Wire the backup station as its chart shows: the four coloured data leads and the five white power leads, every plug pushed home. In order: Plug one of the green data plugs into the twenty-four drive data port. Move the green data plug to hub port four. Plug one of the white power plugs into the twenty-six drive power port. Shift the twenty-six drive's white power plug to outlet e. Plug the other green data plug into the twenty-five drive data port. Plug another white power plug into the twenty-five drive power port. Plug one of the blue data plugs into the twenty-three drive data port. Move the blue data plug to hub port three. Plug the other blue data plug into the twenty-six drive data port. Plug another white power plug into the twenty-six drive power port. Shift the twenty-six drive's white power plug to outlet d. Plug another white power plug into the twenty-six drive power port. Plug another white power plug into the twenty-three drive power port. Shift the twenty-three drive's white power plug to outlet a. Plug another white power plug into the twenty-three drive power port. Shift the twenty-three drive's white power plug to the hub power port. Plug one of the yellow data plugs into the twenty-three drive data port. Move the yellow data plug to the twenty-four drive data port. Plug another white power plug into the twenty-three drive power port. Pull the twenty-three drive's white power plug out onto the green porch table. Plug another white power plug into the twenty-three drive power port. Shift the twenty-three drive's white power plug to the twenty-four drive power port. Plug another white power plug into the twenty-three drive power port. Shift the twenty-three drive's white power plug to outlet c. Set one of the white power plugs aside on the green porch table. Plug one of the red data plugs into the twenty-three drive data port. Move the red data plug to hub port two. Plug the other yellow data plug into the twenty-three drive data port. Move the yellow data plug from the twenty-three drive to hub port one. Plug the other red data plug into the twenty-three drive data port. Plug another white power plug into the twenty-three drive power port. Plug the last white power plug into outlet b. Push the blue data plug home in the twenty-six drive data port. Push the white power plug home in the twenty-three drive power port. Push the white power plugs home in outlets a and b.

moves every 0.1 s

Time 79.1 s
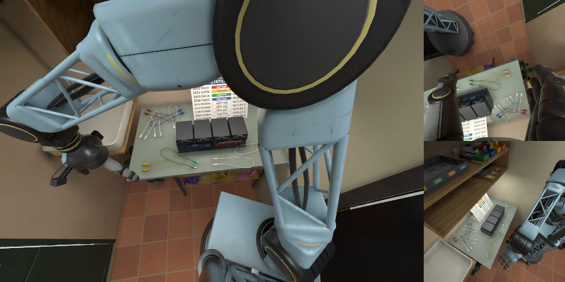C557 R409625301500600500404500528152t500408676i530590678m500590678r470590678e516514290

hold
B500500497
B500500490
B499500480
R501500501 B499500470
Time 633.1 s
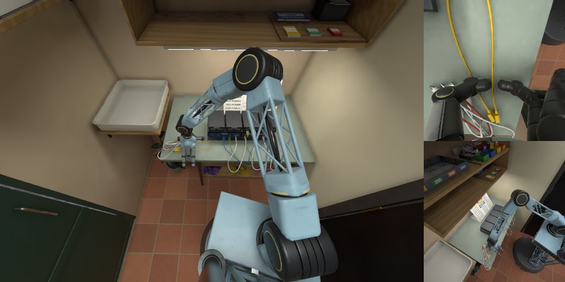C557 R462723379500600500498500400011t500481658i530622659m500516660r470623658e533565355

Rt500503500
Rt500503500m500495500
Rt500504500m500496500
Rt500504500m500496500
Rt500504500m500496500
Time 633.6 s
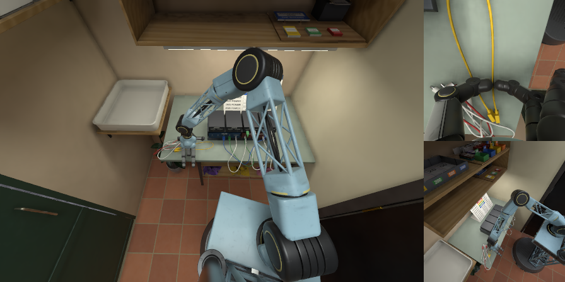C557 R462723379500600501498501400000t500485658i530622659m500509660r470623658e533565355

Rt500504500m500496500
Rt500504500m500496500
Rt500504500m500495500
Rt500500499m500499499
Rt500503498i500501499m500495497r500499500
R501501499t500506496i500497502m500491494r500496503
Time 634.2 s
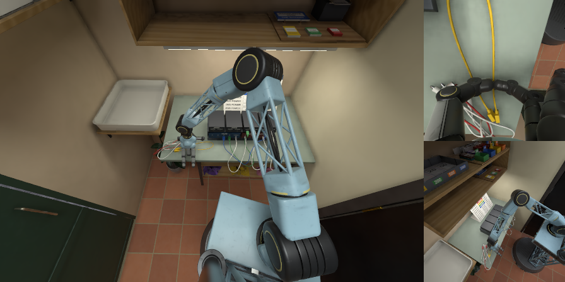C557 R462723379500600501498501400000t500487658i530621660m500508660r470621660e533565355

Rt500507496i500493505m500489494r500492506
Ri500492506r500493506
Ri500495504r500495504
Ri500498501r500497502
hold
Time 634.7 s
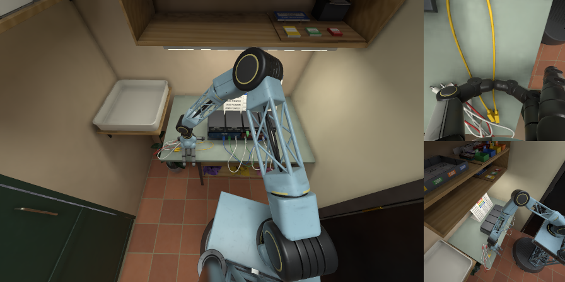C557 R462723379500600500498500400000t500488658i530609670m500507660r470611668e533565355

Ri500499500
R500500500i500495503r500498501
R501498499i500493504r500497502
R504496498500501499500i500493504r500496502
R509495495499503499500r500496502
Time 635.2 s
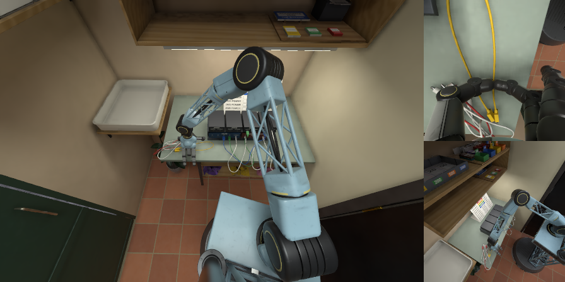C557 R463722378500600500497500400000t500488658i530602673m500507660r470605672e534564355

R516497492499507500500i500496502
R521499489500509500500i500496502r500496502
R523500487500509500500r500496502
R522499487500509500500i500497501r500496502
R523499488500510500500r500496502
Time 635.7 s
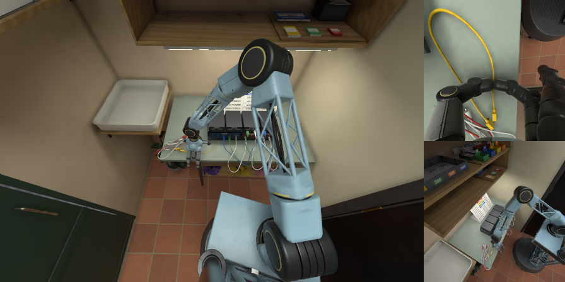C557 R474721372500600500482500402000t500488658i530597676m500507660r470600674e536558351

R524499488500510499500i500498501
R523500487499510499500i500498501r500497501
R522501488499509500500
R521503490500508500500r500498501
R514503492500506500500r500498501
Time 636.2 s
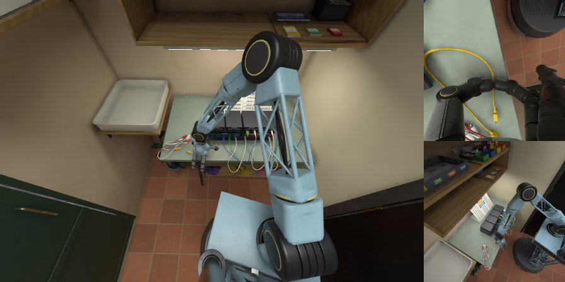C557 R484722367500600500467500406000t500488658i530595676m500507660r470596676e537552348

R506502496
hold
hold
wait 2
Rt500505497i500503498m500493495r500503498
Rt500498499i500515491m500502498r500515491
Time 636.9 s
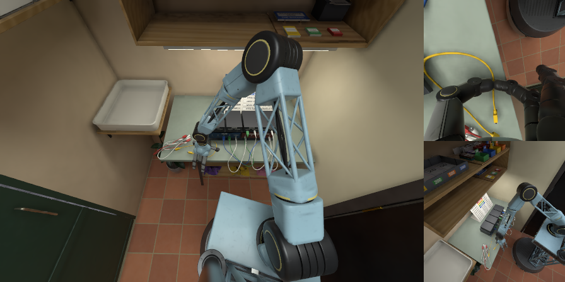C557 R486722366500600500465500406000t500488658i530595676m500507660r470595676e537552347

Rt500490500i500520488m500512500r500521488
Rt500488500i500522486m500514500r500522486
Ri500518487m500513501r500518487
Ri500511492
Ri500506495
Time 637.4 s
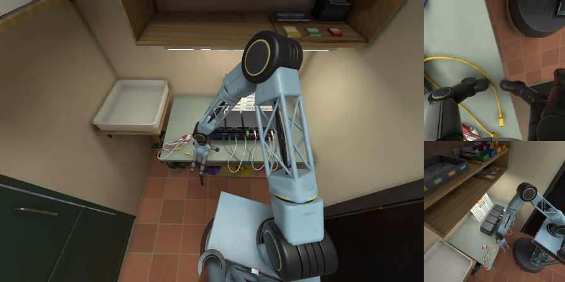C557 R486722366500600500465500406022t500477658i530622659m500521660r470623659e538552347

Rm500501500
hold
hold
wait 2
R500496500
R500490500
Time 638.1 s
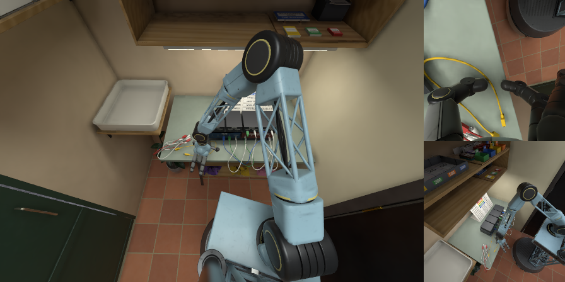C557 R486721366500600500465500406024t500475658i530625657m500522660r470624657e538552347

R501483500
R501477499
R500480499
hold
R500498500
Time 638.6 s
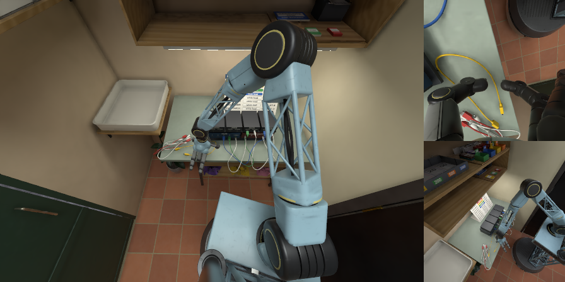C557 R486713366500600500465500406024t500475658i530625657m500522660r470624657e542546344

hold
hold
hold
R499500500
R492495501501501501500
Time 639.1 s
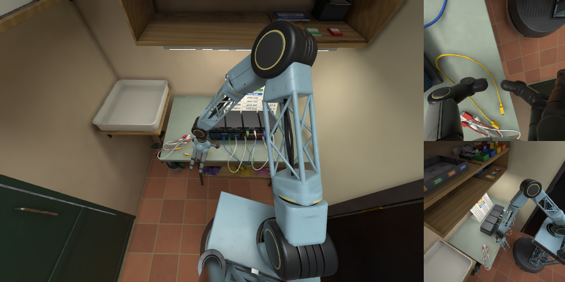C557 R486713366500600500465500406024t500475658i530625657m500522660r470624657e542546344

R484490501502502503500
R483489501505507507500
R486492502507510511500
R490495501507509512500
R492496502506507510500
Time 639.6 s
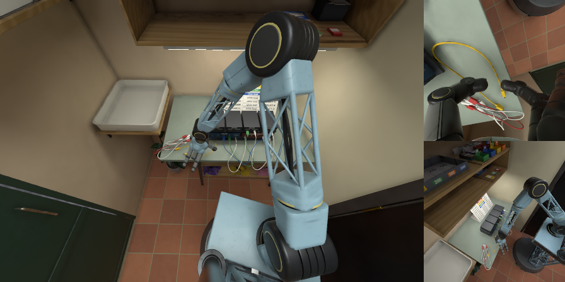C557 R478709367486599510453502412024t500475658i530625657m500522660r470624657e536540338

R492498502505505508500
R492498501505504508500
R491498501505502508500
R490496502504501508500
R490496502504500507500
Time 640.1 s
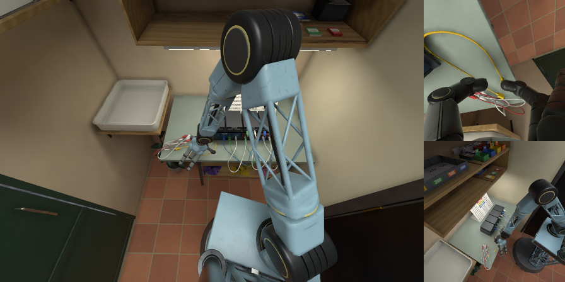C557 R473708369473595518448501415024t500475658i530625657m500522660r470624657e522535328

R488494503505497508500
R480487502505489511500
R477484502504483512500
R483487502501482510500e531502516
R487493499499483508500e534507521
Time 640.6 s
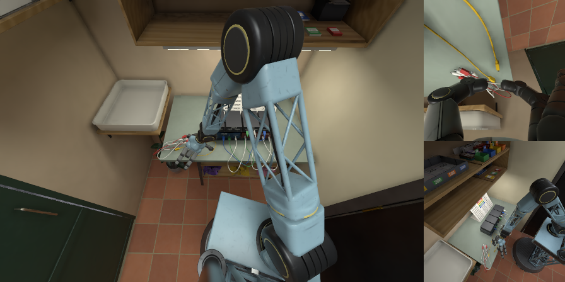C557 R464702369456588516465500406024t500475658i530625657m500522660r470624657e521534327

R491499500498485506500
R495503502497487506500
R498508501496487506500
R500512500496489505500
R501518500
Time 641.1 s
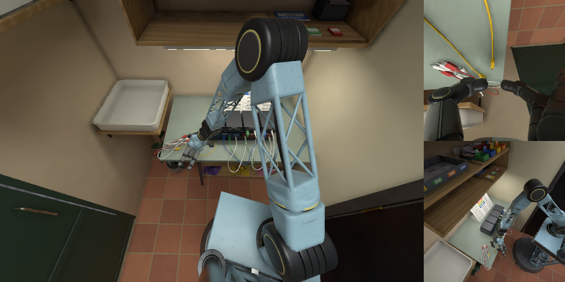C557 R461705369445584499490492401024t500475658i530625657m500522660r470624657e530540336

R501518500499498501500
R500512500
hold
hold
hold
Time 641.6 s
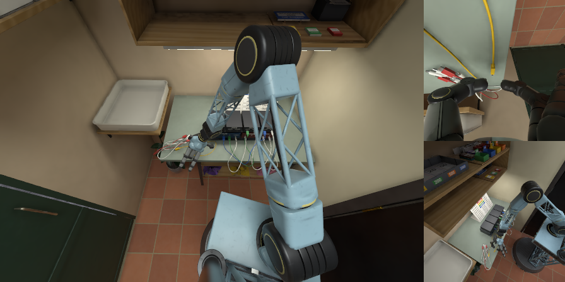C557 R461709369445584498490491401024t500475658i530625657m500522660r470624657e530545341

R500502500
R499504499500501500500
R499505499
R499505500500501500500e503505506
R499505500500501500500e503505506
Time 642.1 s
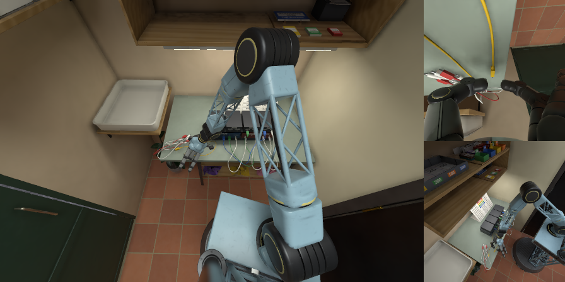C557 R461712369445584499489491401024t500475658i530625657m500522660r470624657e531547342

R498506500e502506505
R498506500500501500500
R499506500500501500500
R500505500
R499506500500501500500
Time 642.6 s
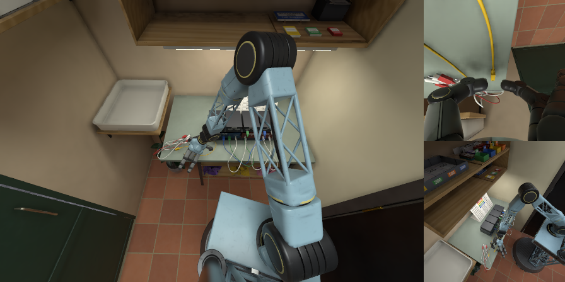C557 R460715369445584499488491401024t500475658i530625657m500522660r470624657e531549344

R498506500500501500500
R498506499500502500500
R499505499
R500505499
R500505500
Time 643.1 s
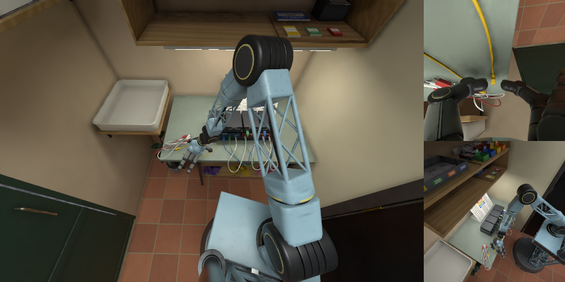C557 R459718369445584500486491401024t500475658i530625657m500522660r470624657e531552346

R500504500
R500504500
R500504500
R500505500
R500505500
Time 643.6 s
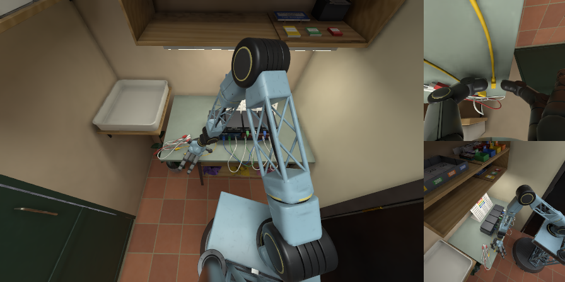C557 R459720369445584500486491401024t500475658i530625657m500522660r470624657e530554347

R500505500
R500504500
R500504500
R500499499
R500499499t500500501
